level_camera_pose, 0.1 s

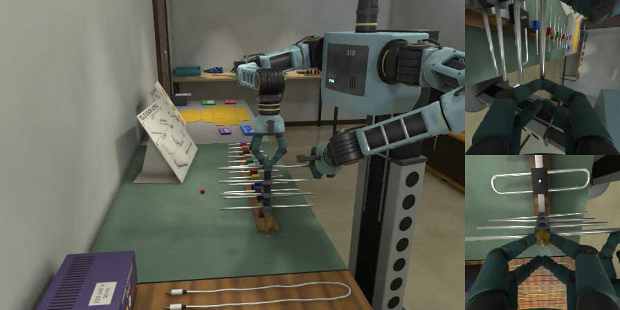R 95 366 994, 0 100 -9, 100 0 3, 16, tips 18 -16 130, 19 17 131, -19 4 126, -19 -6 127. L 239 382 1010, -7 50 86, -4 -87 50, 0, tips 19 4 130, 19 -6 130, -19 -5 131, -19 6 131. Base. Camera 579, 0 33 94, 100 1 0
R524591498500600491600500503016t500500500i500500500m500500500r500500500 L560595503493550586496413550000t500500500i500500500m500500500r500500500 B500500500

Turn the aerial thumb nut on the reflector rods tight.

R523591499499600491600500492002t500531481i500453463m500468472r500533472 Lt500490495i500516492m500519490r500481490
